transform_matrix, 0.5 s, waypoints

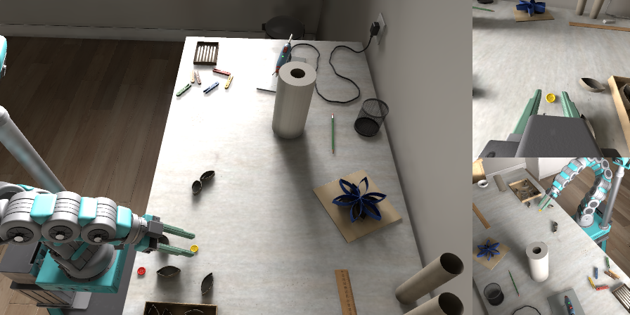R 431 -60 55, 77 6 -63, 7 -100 0, 37. Camera 568 -392 895, -3 59 -81, 100 5 0
matrix: 0.631 0.073 0.773 0.431 0.043 -0.997 0.058 -0.060 0.775 -0.003 -0.632 0.055; gripper: 0.037

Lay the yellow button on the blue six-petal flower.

matrix: 0.628 0.072 0.775 0.437 0.043 -0.997 0.057 -0.060 0.777 -0.002 -0.630 0.040
